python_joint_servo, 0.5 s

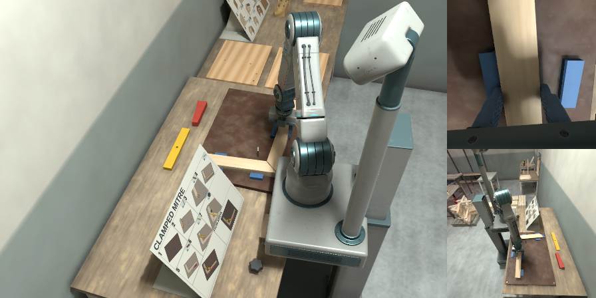R joints 76 41 4 127 -16 12 -140, 176 -373 48, 0 -1 -100, -99 12 0, 48. Torso joints 614. Base. Camera 95 906 1346, 17 -65 -74, -98 -20 -5
arm.servo_j([1.334, 0.720, 0.078, 2.212, -0.284, 0.211, -2.446])
arm.gripper.move(0.048)
torso.move(0.614)
base.move(0.000, 0.000, 0.000)

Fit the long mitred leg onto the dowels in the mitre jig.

arm.servo_j([1.316, 0.718, 0.073, 2.223, -0.282, 0.199, -2.433])
arm.gripper.move(0.038)
base.move(0.000, 0.000, -0.001)
